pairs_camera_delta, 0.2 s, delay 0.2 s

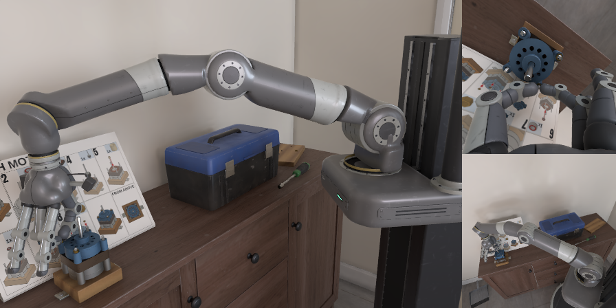R -378 191 879, 4 95 31, -21 31 -93, 2, tips 0 -14 159, 30 104 172, 0 11 161, -30 108 170. Base. Camera 555, -3 -95 -31

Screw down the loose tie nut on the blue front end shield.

position x=+0 y=+0 z=+0 rotation rx=+0.1 ry=+3.2 rz=+1.1 grip=+7 thumb thumb_x=+0 thumb_y=-4 thumb_z=+0 index index_x=+0 index_y=+5 index_z=-3 middle middle_x=+0 middle_y=+4 middle_z=+0 ring ring_x=+0 ring_y=+2 ring_z=+0 | base forward=+0 left=+0 turn_left=+0.0
